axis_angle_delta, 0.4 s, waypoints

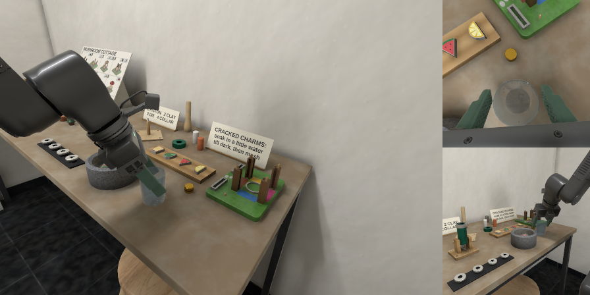R 428 -24 855, 43 -25 -86, -50 -86 0, 68. Base. Camera 192 -328 1114, 77 48 -43, 56 -82 9

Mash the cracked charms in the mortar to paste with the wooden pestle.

position: -1.2 0.7 2.9
base: 0.0 0.0 0.0
